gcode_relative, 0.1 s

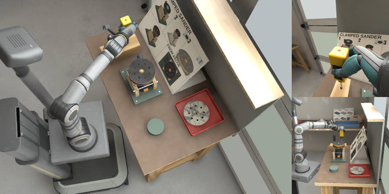R 347 416 233, -15 72 -68, 97 25 5, 36, tips 13 15 104, 18 64 105, 3 64 105. Base. Camera 290 -395 1586, 6 32 -95, 99 -16 1

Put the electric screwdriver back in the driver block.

G91 G1 X0.0 Y0.0 Z-11.0 A0.0 B0.0 C0.0 S20.7
